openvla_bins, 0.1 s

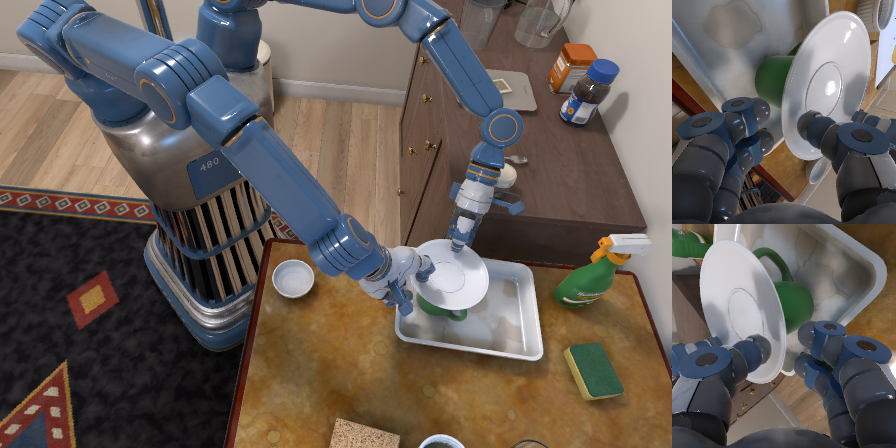R 133 103 789, 59 33 74, -75 57 34, 18, tips 0 -21 116, 15 20 117, -16 19 117. L 239 29 852, -26 93 26, -32 17 -93, 19, tips 0 22 116, 15 -20 117, -15 -20 117. Camera 1568, 6 -58 -81

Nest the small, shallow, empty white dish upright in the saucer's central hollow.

120 127 122 128 128 128 110 128 124 128 128 132 128 128 133 128 125 121 129 128 135 130 111 128 132 128 128 123 128 128 124 128
